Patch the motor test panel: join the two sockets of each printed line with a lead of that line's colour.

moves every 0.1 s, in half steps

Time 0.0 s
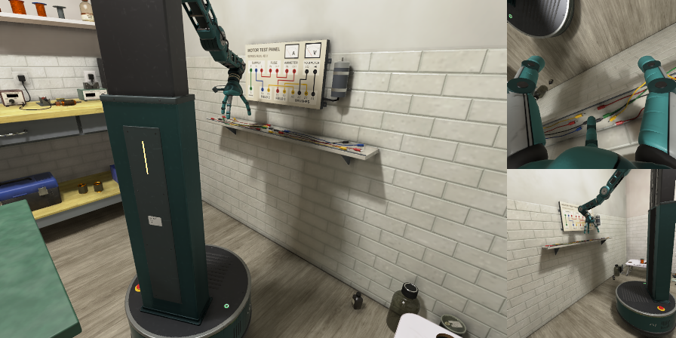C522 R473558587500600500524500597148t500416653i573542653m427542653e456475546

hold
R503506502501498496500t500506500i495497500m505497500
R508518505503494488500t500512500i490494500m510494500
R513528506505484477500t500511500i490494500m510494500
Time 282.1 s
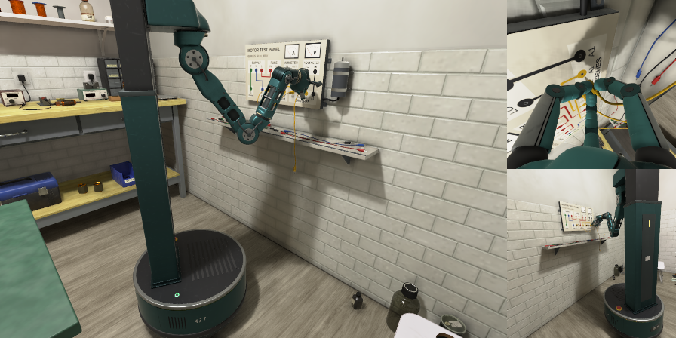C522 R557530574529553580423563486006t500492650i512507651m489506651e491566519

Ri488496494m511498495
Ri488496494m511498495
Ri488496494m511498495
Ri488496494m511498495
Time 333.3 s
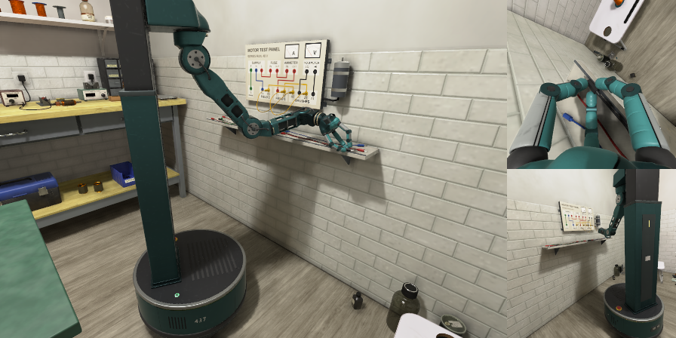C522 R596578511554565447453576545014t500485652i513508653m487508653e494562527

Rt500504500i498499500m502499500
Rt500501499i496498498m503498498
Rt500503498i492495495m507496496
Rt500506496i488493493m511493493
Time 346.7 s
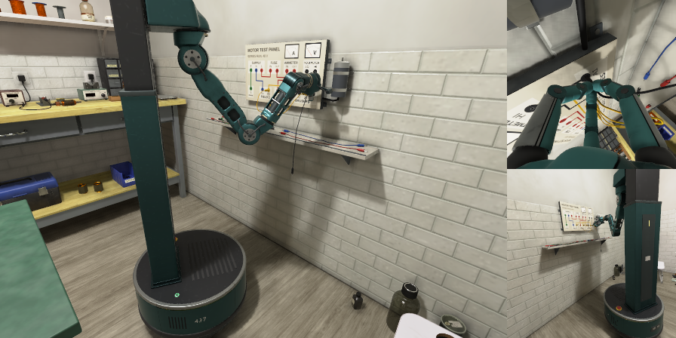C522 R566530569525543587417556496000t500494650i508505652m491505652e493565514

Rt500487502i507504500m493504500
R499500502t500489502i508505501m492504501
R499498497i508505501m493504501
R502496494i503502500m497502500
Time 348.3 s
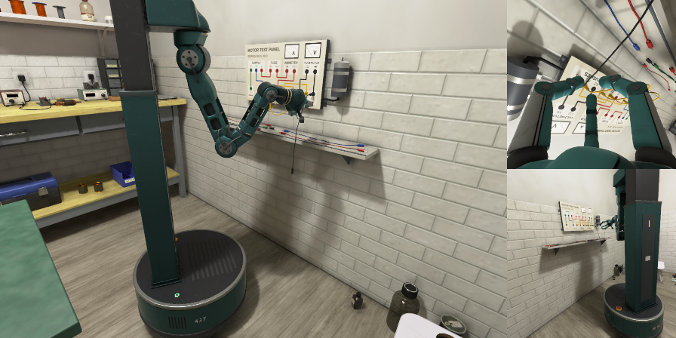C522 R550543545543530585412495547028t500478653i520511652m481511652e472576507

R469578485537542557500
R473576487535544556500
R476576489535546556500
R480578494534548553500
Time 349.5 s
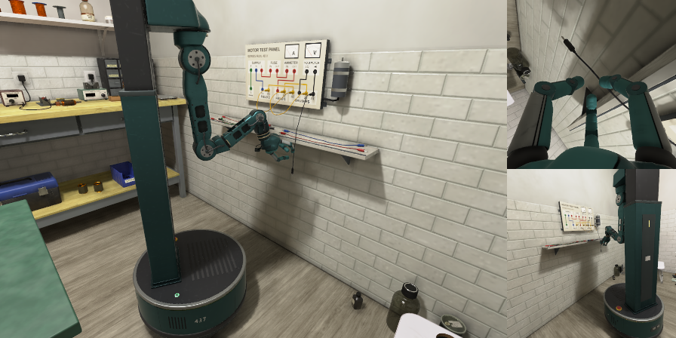C522 R540599548577554534542417536028t500478653i520511652m481511652e447581511

R491570528519548534500
R490554522511538527500
R492530512506522516500
hold
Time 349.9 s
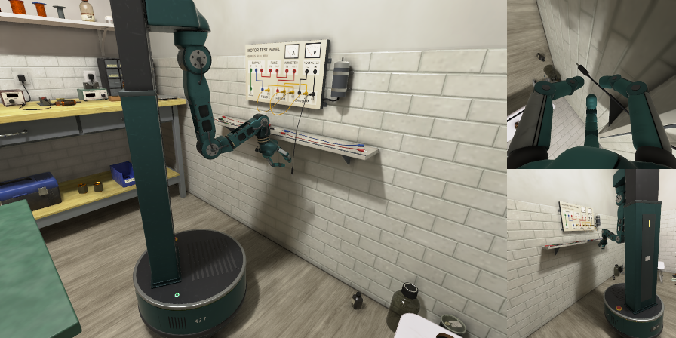C522 R538609551574564520561423518028t500478653i520511652m481511652e451581513

R501500498
hold
hold
hold
hold
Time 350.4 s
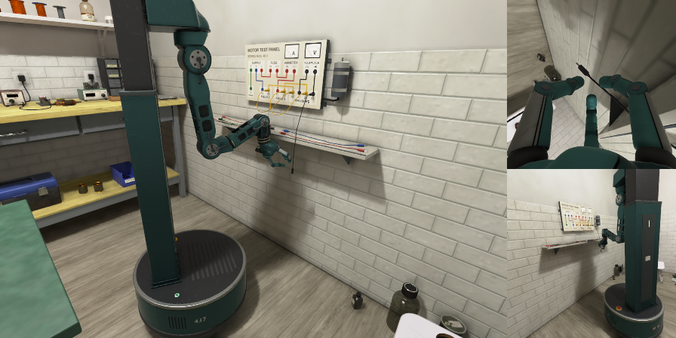C522 R538609551574564521562423518028t500478653i520511652m481511652e451581513

R506512502501500498500t500502500i499499500m501499500
R515526503502500494500t500505498i495497498m506497498
R524538504503500492500t500504500i496498500m503498500
R528544504503500492500t500503499i497498499m503498499
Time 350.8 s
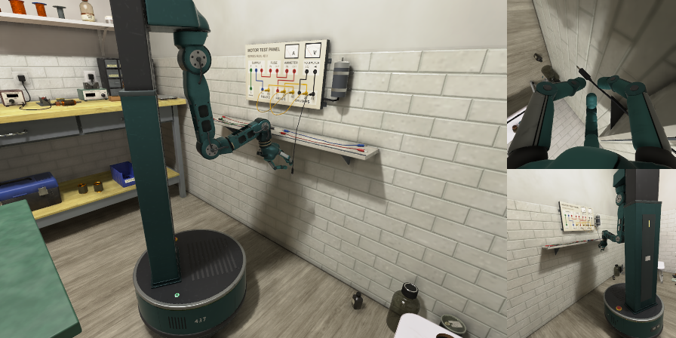C522 R542614552576561521559421517020t500482652i516509651m484509651e451581513

R530538505t500500501i501500501m500500501
R526526505t500501500i499499500m501499500
R516512505t500504499i495497498m505497498
Rt500499500i500500501m499500500
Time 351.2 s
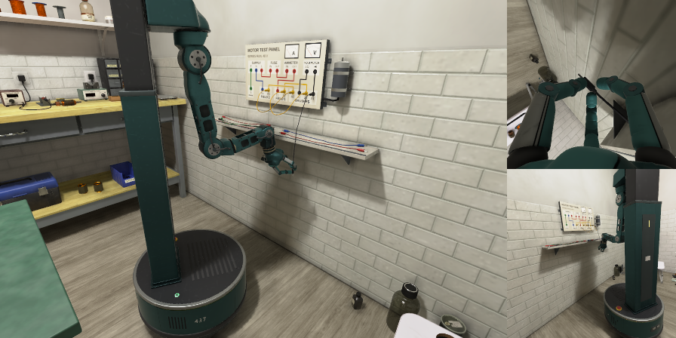C522 R547620553577560522557420516016t500483652i515508651m486508651e454580514

Rm498501501
Rt500501501i501500502m500500502
Rt500504500i496498500m503498501
Rt500505500
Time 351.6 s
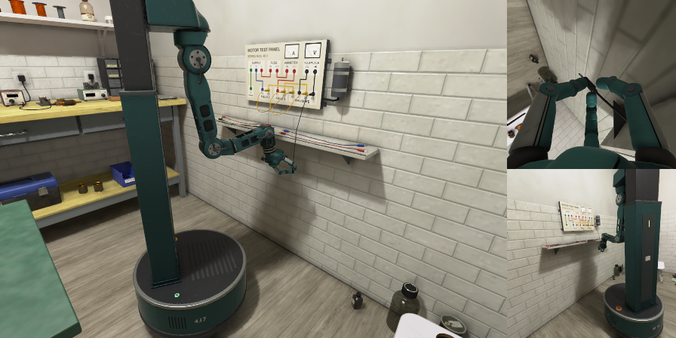C522 R547620553577560522557420516017t500483652i515509653m485508653e454580514

Rt500505500i495497500m505497500
Rt500504500i499500500m501499500
Rt500505500
Rt500502499i495497497m505497497
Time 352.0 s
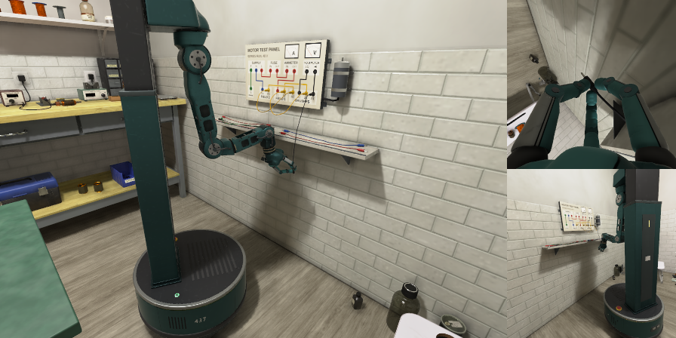C522 R547620553577560522557420516010t500488653i513507653m488507654e454580514

Rt500504497i489494494m511494494
Rt500507495i486492493m514492492
Rt500506497i490494495m510494495
Rt500501499i494497497m506497497
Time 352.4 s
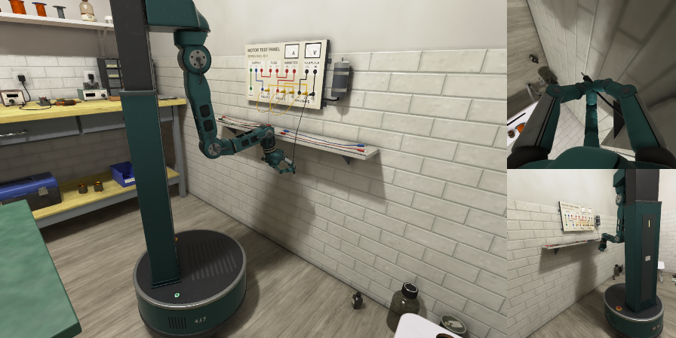C522 R547620553577560522557420516001t500494650i509505652m492505651e454580514

hold
hold
R496496495t500501500
R492490487499496497500
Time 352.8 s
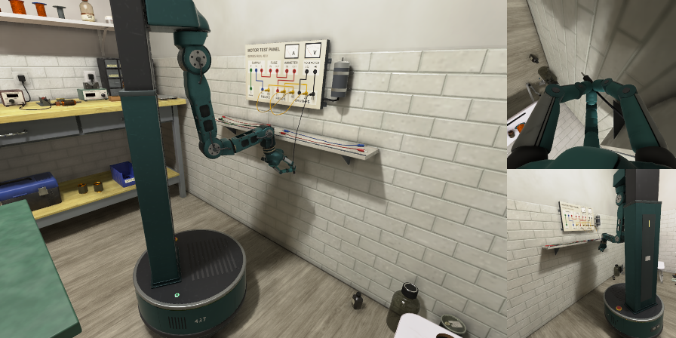C522 R546620553577560522557420516002t500493650i509505652m491505652e453580514

R490474482495488492500
R492454476492478487500
R494428472485464479500
R496406469479452470500
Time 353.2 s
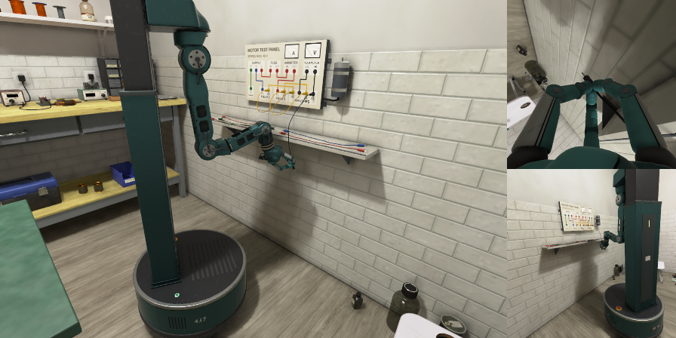C522 R545612549578555529549417526001t500493650i509505652m491505652e448581511

R497392467472444465500
R499384468467442462500
R499384476464442460500
R502388482462442459500
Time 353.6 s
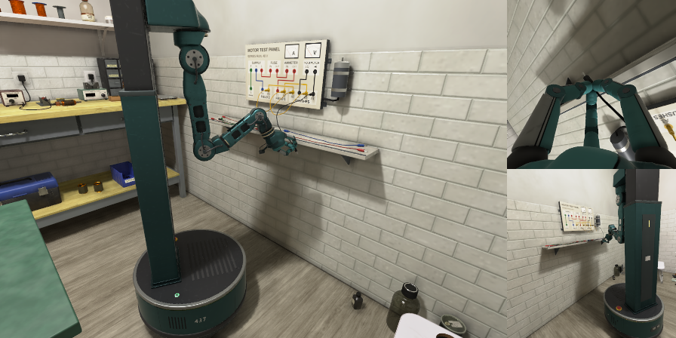C522 R544585542573543553504420559001t500493650i509505652m491505652e447581510

R508394491462442456500
R516398498462444456500
R519402508460446455500
R523406515461448453500
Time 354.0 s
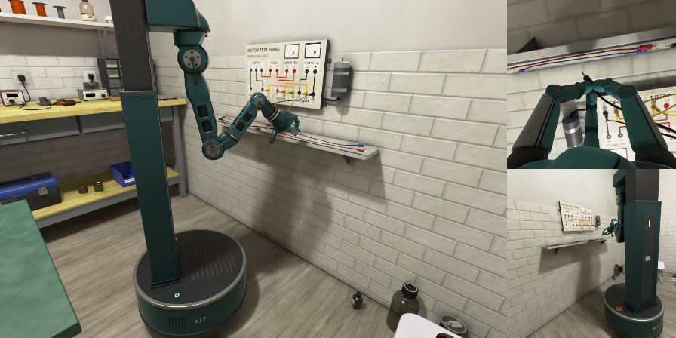C522 R546563542561539570454446570001t500493650i509505652m491505652e459580510

R524408523461448453500
R525406528460450452500
R524404530459450449500
R523404531459452449500
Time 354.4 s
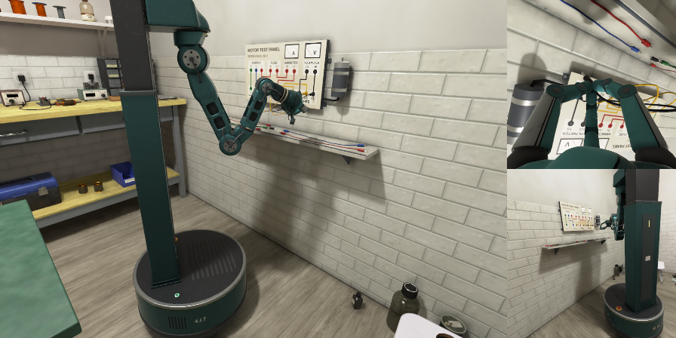C522 R551543548547542578417489555001t500493650i509505652m491505652e477574511

R523404531459454449500
R523406531460454448500
R521404533460454448500
R521406533462456449500
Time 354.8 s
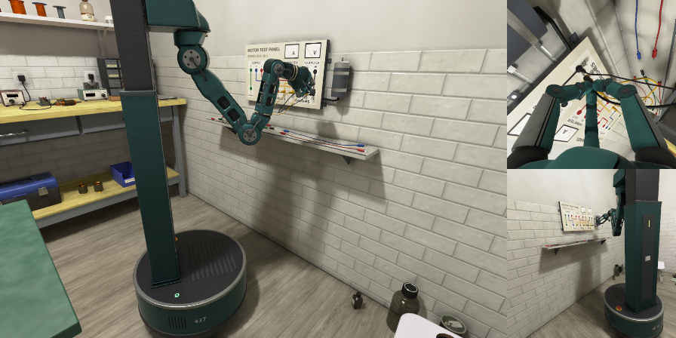C522 R556522555537550578409535520001t500493650i509505652m491505652e497562512

R520410535463458450500
R519420534467462452500
R517438533473470461500
R515460531481480471500
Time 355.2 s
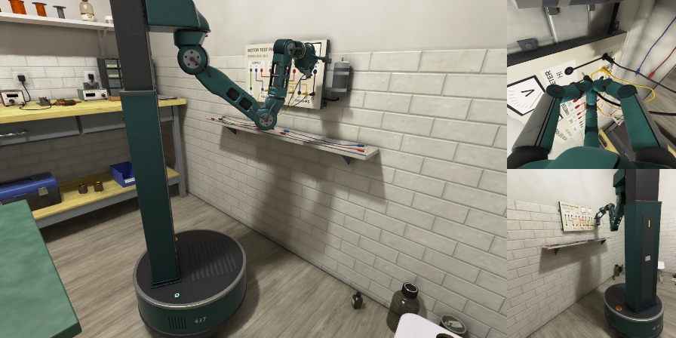C522 R559507561534557575423563487001t500493650i509505652m491505652e511548515

R511484527490488482500
R509500520495494492500
R505504510
hold
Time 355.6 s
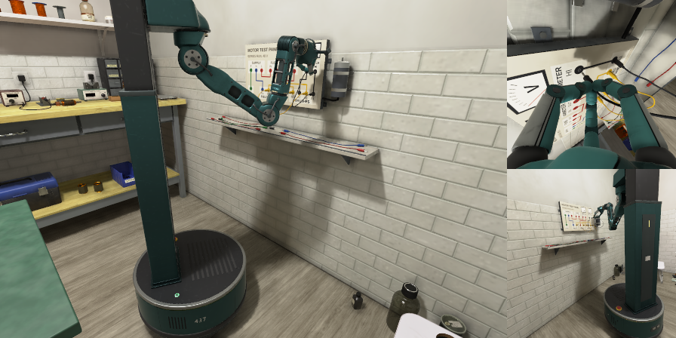C522 R562504566534559574432569476001t500493650i509505652m491505652e512546517

hold
hold
hold
R503498502504498498500
R507498504505498496500
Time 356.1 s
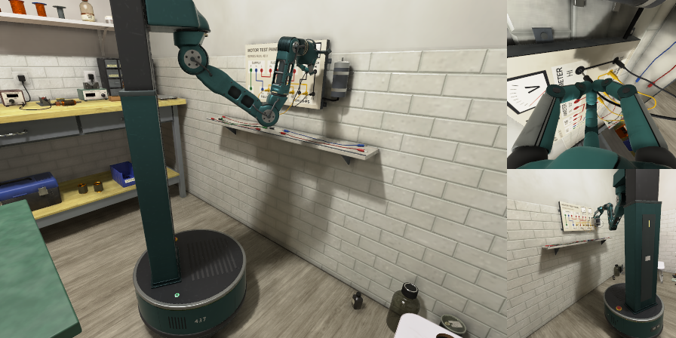C522 R562504566534557575433570477001t500493650i509505652m491505652e512546517

R508498505
R507500504
R506500506
R504502505
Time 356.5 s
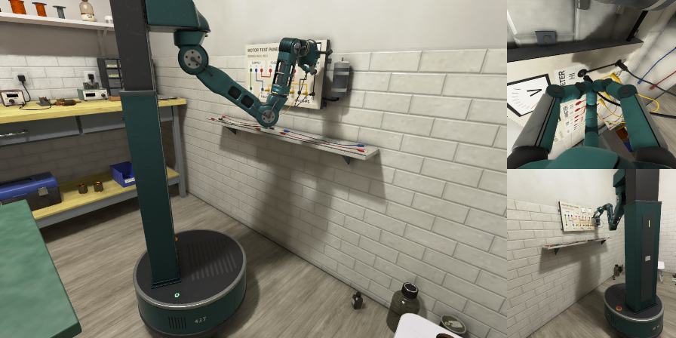C522 R564504568534556575433571477001t500493650i509505652m491505652e511547517

R502502504
hold
hold
hold
R506500506
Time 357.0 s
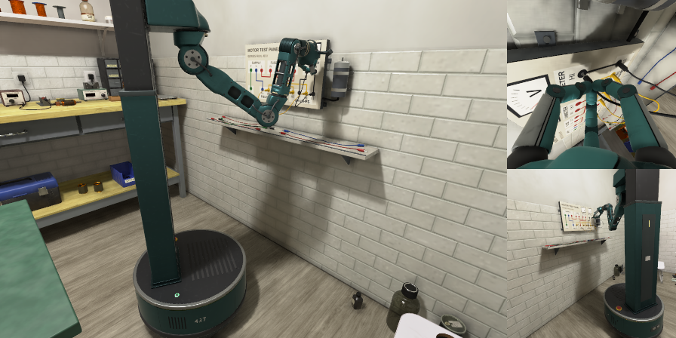C522 R564504568534556575433571477001t500493650i509505652m491505652e511547518

R510500511
R512500515
R515502517
R515504517
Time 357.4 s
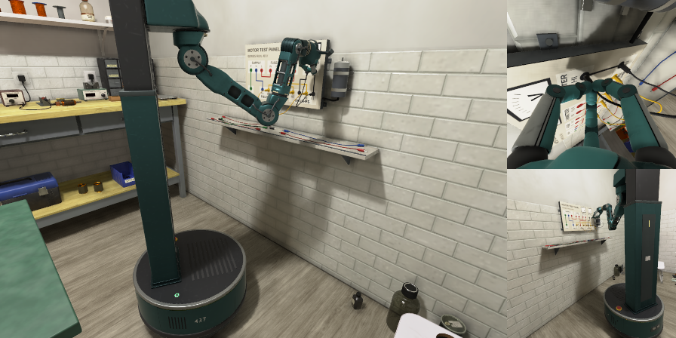C522 R565504569534557575433571477001t500493650i509505651m491505651e512546519

R516506520500500500500
R517508521
R517510521
R512508518
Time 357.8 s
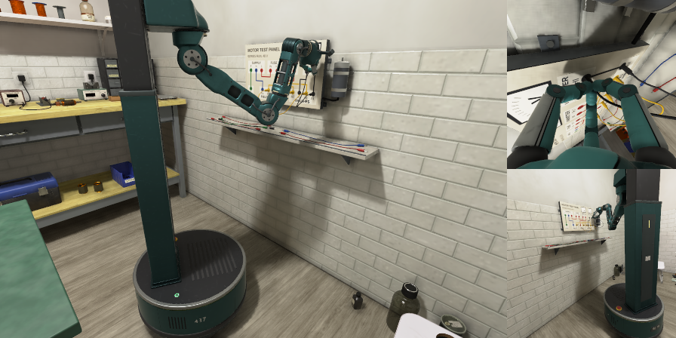C522 R566504570534557575433571477001t500493650i509505651m491505651e512546520

R513506516
hold
hold
R508504510
R503502502
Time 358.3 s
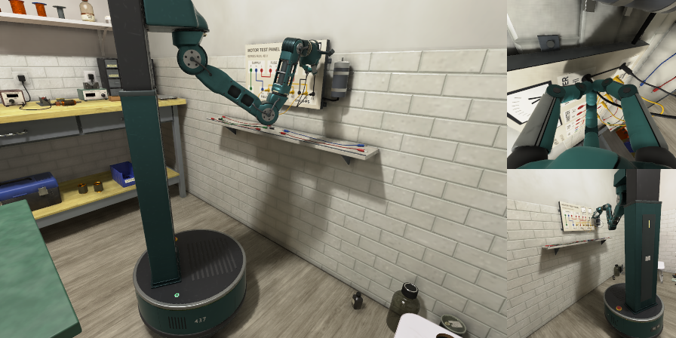C522 R566504570534557575433571477002t500493650i509505651m491505651e512545520

R502502501t500497501i497498499m503498499
R502500501t500492501i503502500m497502500
R502500501t500489502i507504501m493504501
R502500501i507504501m493504501
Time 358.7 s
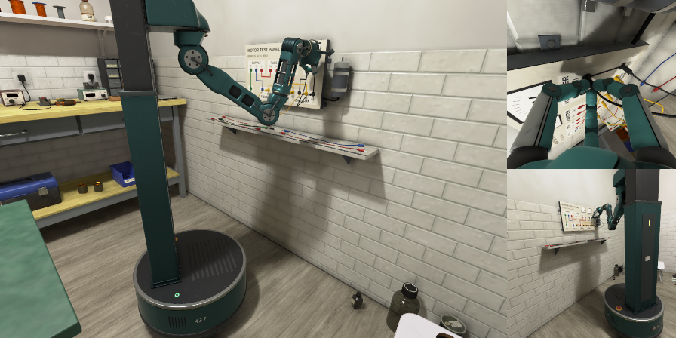C522 R566504570534557575433571477010t500486651i512507651m489507651e512545519

R501498498m494503501
R501494496m498501501
R498492492
R495490490
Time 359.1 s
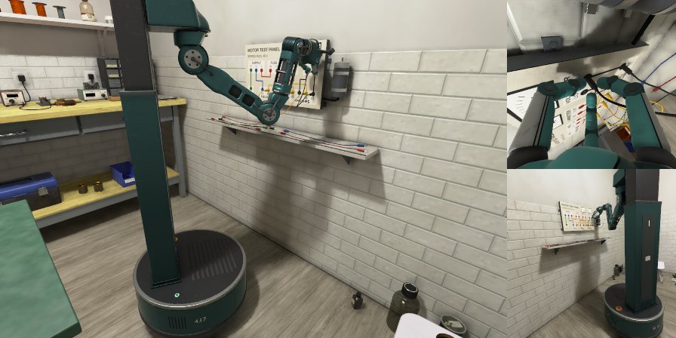C522 R566503570534557575433571477021t500482652i516509652m484509653e512545519

R492488487
R488486490501498503500t500499500m500500499
R473478494507498512500
R454468501514498523500
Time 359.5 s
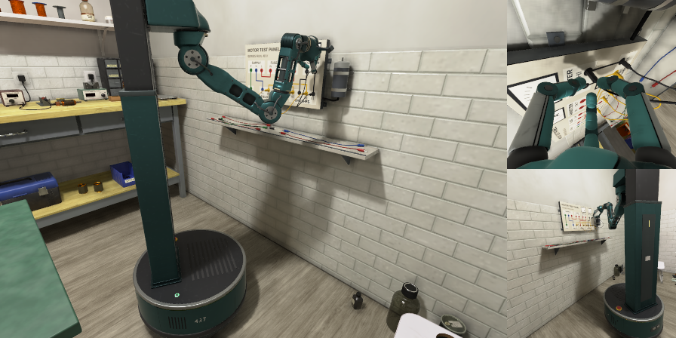C522 R564500567532557576432570477021t500481652i516510652m484509652e514543517

R431464517521496540500
R418464535529496555500
R414478551531498566500
R417496561532498571500
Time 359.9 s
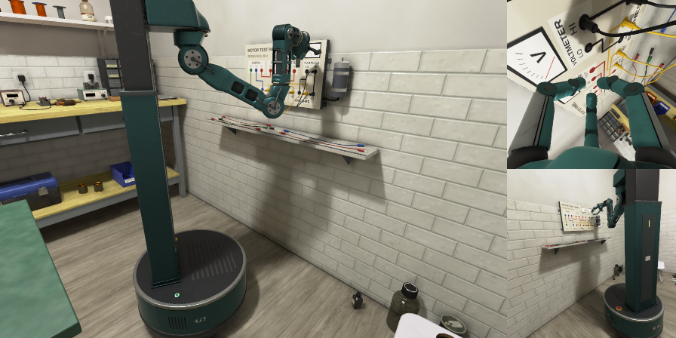C522 R546493574510548587410543487021t500481652i516510652m484509652e517538520

R423514567530498575500
R428528570529500576500
R430534574528502578500
R432538575525502579500
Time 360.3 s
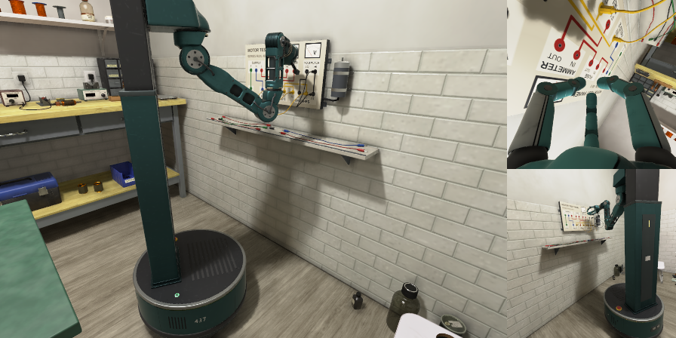C522 R529497589489527596401491491021t500481652i516510652m484509652e510545530

R435538574522502579500
R436536573520504580500
R437532571520508580500
R438528569518510579500
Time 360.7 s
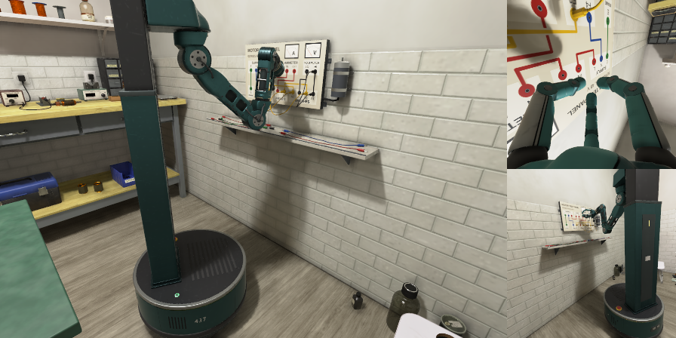C522 R515504605484503599422439489021t500481652i516510652m484509652e496556538

R440526566515510579500
R443526565512512580500
R445530562512514580500
R449536560510516580500
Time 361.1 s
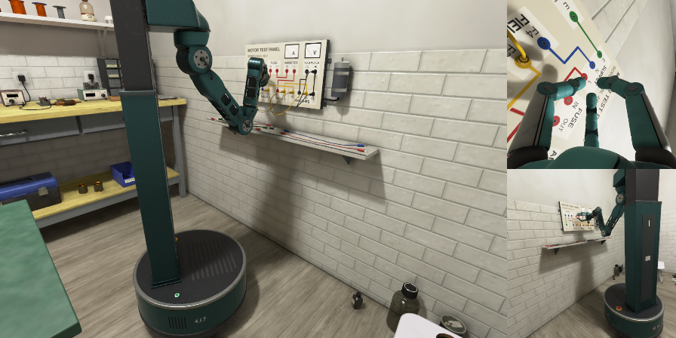C522 R504509618494488599461409486021t500481652i516510652m484509652e482563544

R451542557505516580500
R452548555502516580500
R453556553500518581500
R453560553496520579500
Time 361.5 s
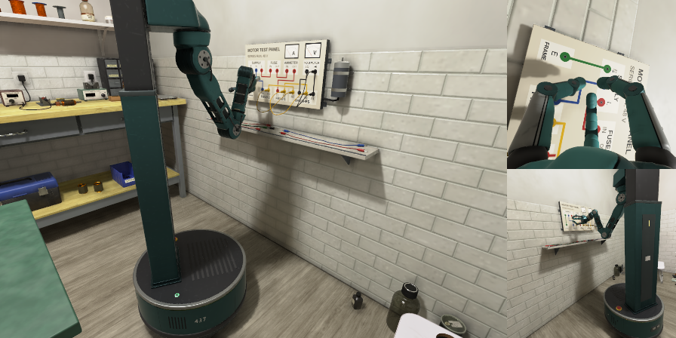C522 R493520631517488598524404484021t500481652i516510652m484509652e469568546

R453562550495522578500
R454564549493524577500
R455562547492526578500
R455560547492526578500
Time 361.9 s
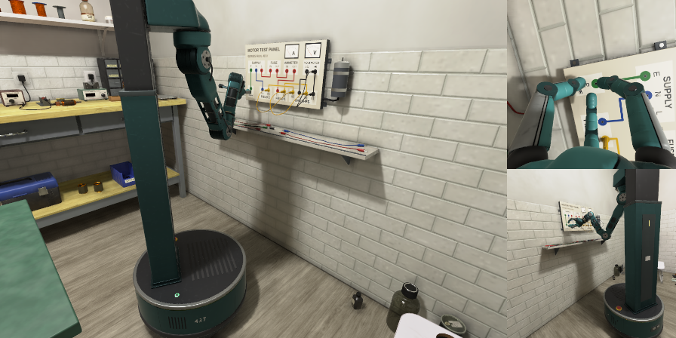C522 R485532641534505594564426480021t500481652i516510652m484509652e459570548

R457556548491528576500
R457554548490530574500
R457548548490530574500
R457546548489532576500
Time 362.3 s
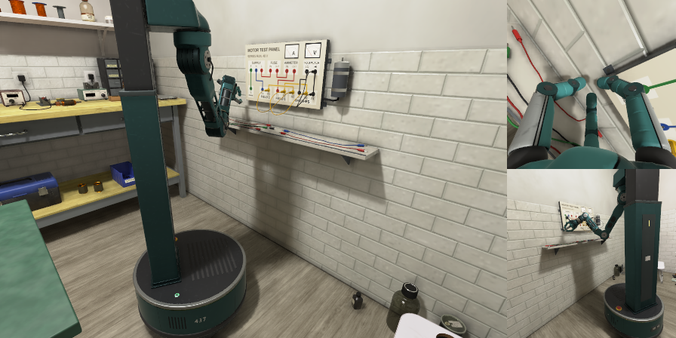C522 R474547652543537582590474464021t500481652i516510652m484509652e454568554

R458544546490532574500
R456544545488532573500
R455544547485534574500
R453542546485534574500
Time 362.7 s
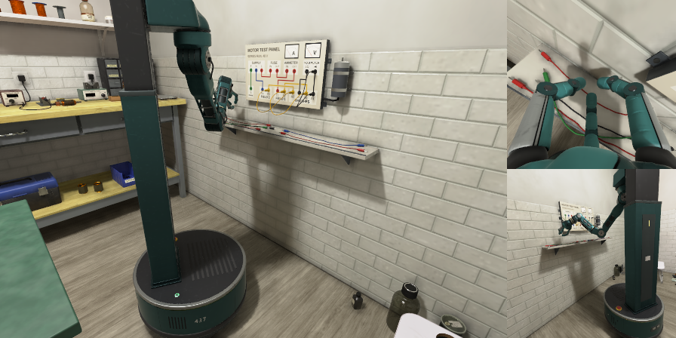C522 R464557662533566567580518443021t500481652i516510652m484509652e451562562

R453544543486534572500
R454544542485536571500
R455542540484536568500
R457538536485534564500
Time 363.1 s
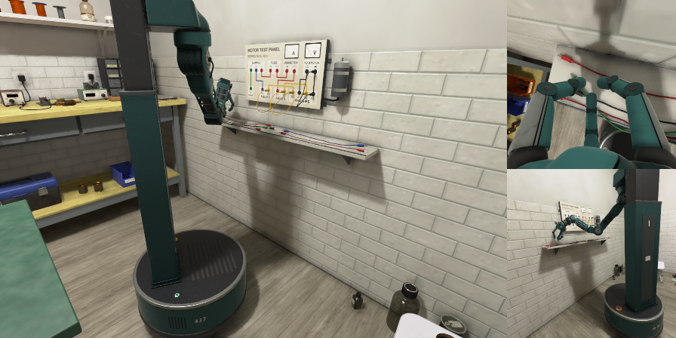C522 R454567671509585552545543422021t500481652i516510652m484509652e450556569

R463532528489528553500
R472522520491522539500
R486510510496512521500
R495502504
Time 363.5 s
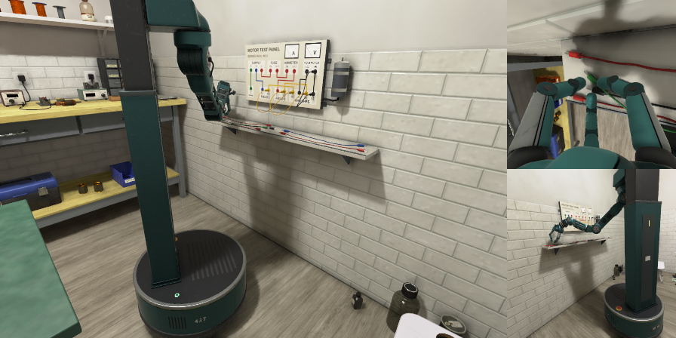C522 R447572676491588546518547414021t500481652i516510652m484509652e450553572

hold
hold
hold
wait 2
R501506506499502502500
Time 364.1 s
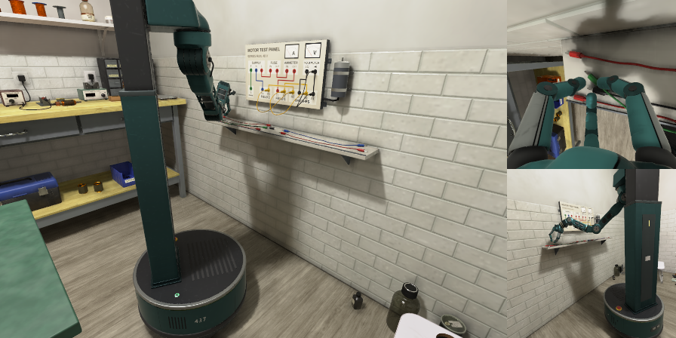C522 R447572676491588546518547414021t500481652i516510652m484509652e449553572

R501512510499504502500
R500514514499504502500
R500514514
R501516510
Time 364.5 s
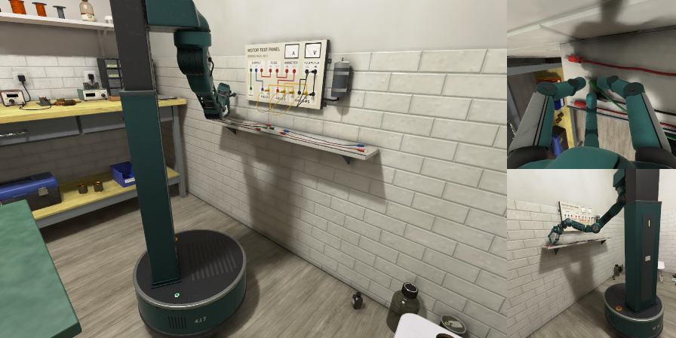C522 R447575679491588546516547413021t500481652i516510652m484509652e449551574

R499520504
R506516506
R511510509
R515510510m498501501
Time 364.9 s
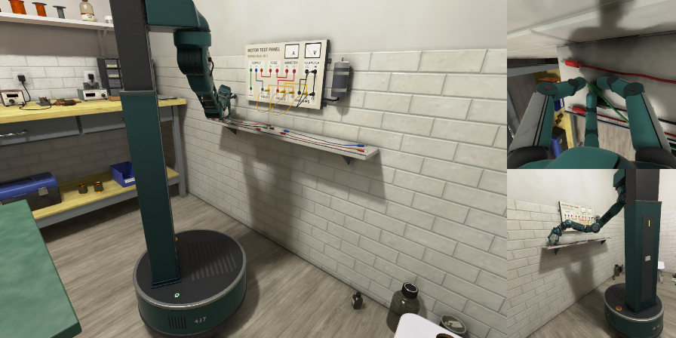C522 R449578680491588546516547413020t500481652i516510652m485509651e450551574

R512510510t500502500i498499500m500500501
R507510507t500505500i496498500m498501501
R499502502t500499500i501500500
Rm497502501
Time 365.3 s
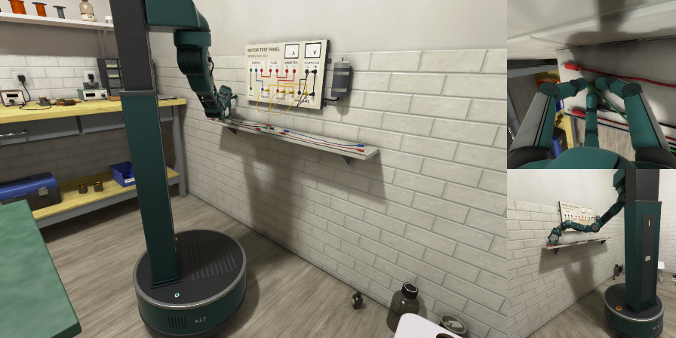C522 R449578681491588546516547413019t500482652i515509652m484509652e450550575

Rt500497500
Rm498501501
Rm498501501
Rt500502500i498499500m500500501
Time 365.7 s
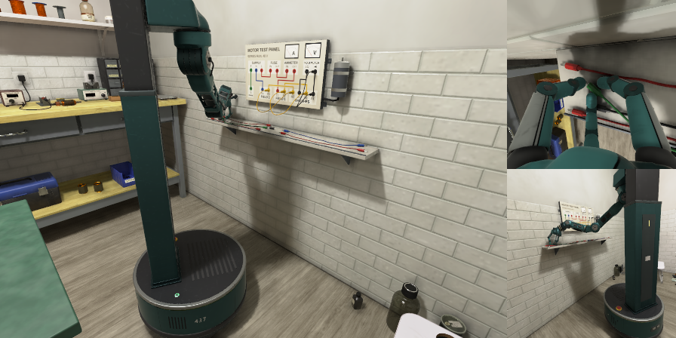C522 R449578681491588546516547413022t500481652i517510652m484509652e450550575

R497502501503508499500t500505500i496498500m503498500
R493504500503516499500m504498500
R493504500503514499500t500505500i496498500m504498500
Rt500501499i498499499m501499499
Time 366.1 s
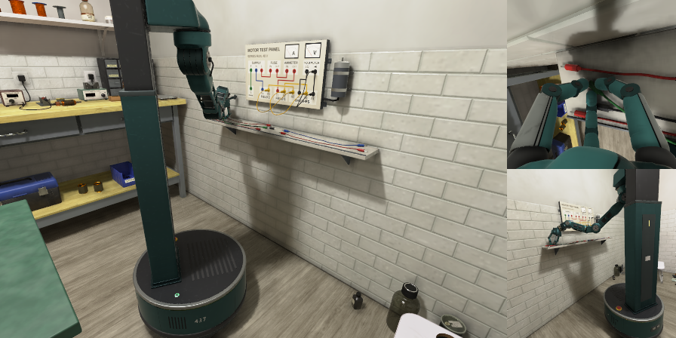C522 R448578681494588548509548413012t500486652i513508653m488507652e448551574

R500504500t500504498i494496497m504497498
R500504500t500506496i490494494m508495495
R493504507t500507497i490494494m509495495
R486502517
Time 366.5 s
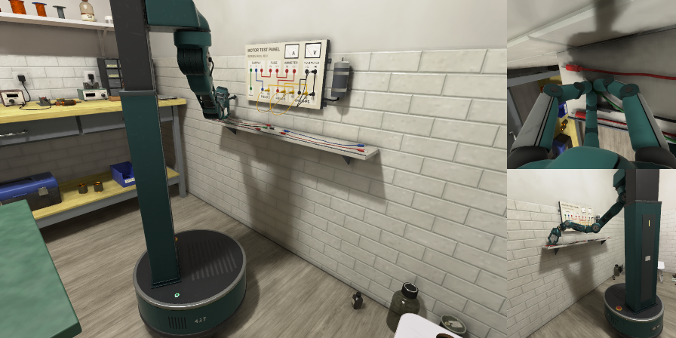C522 R448579682495588548508548413005t500492649i511506651m490506651e448551574

R478502526512496500500t500502500i492495496m507496496
R472504532521492501500t500499501i496497498m504498498
R476504525516494501500t500497501
R484502518t500498501
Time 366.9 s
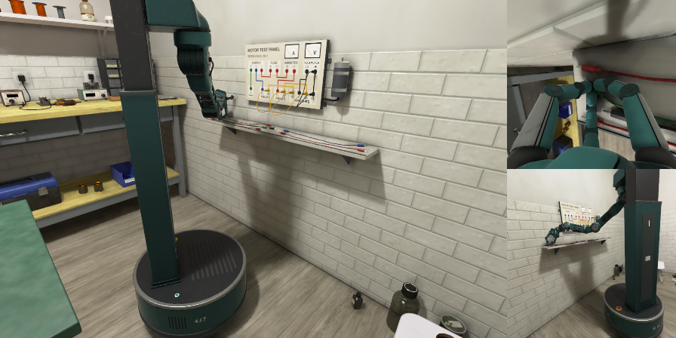C522 R443579687493582556511557418006t500491650i511506651m489506651e446550575

R491500511t500501499i498499499m502499499
R497500505502500501500t500502499i501500500m500500499
Rt500500499m499500500
Rt500498500i501501500m499501500
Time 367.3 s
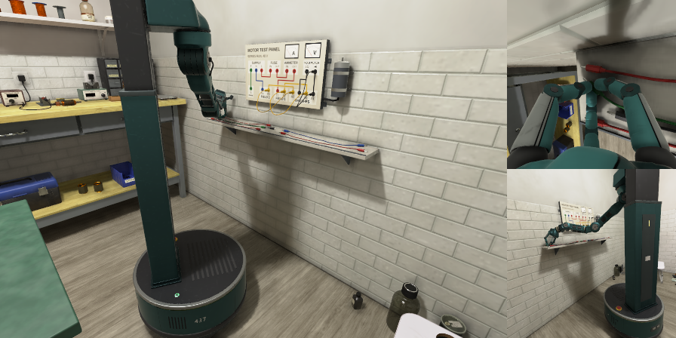C522 R442579689492582557511558419007t500492649i512507652m488507651e446549576

Rt500497500i502501500m498501500
Rt500497500i503502500m497502500
hold
hold
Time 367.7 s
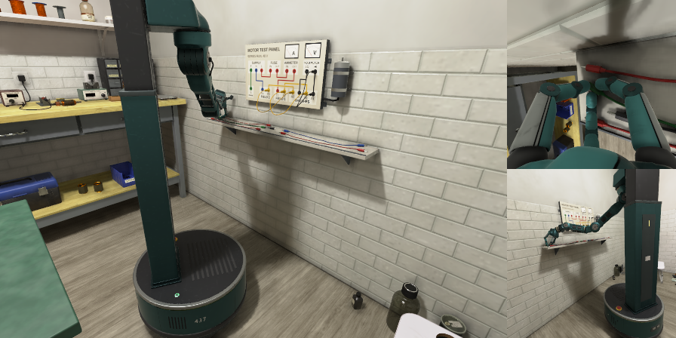C522 R442579689492582557511558419013t500488649i514508651m486508651e446549576

Ri502501500m501500500
Ri502501500
R501500496513496502500
R501500491526490505500i502501501
